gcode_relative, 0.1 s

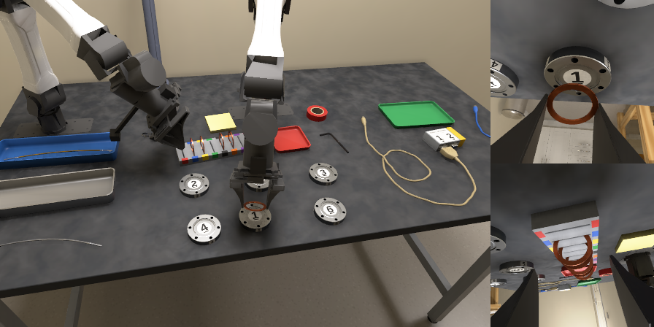R 245 40 888, -9 69 -72, -99 -13 0, 72. L 469 188 869, 49 -12 -86, 25 97 1, 47. Camera 908 60 1393, -72 17 -67, 20 98 4

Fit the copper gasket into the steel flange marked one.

T1 G91 G1 X1.0 Y2.1 Z-0.8 A0.3 B-0.1 C-0.1 S66.4
T2 G91 G1 X0.7 Y0.2 Z-1.2 A0.0 B-0.2 C0.3 S46.5
